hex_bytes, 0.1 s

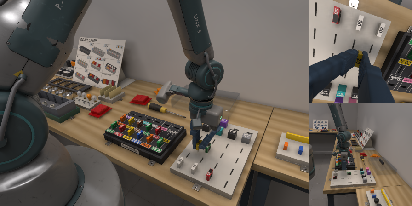R 96 454 518, -5 100 3, -82 -6 58, 7. Base. Camera 504, -5 49 87, 100 9 0

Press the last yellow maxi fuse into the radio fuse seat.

7DB9437F2800800800FED800800800
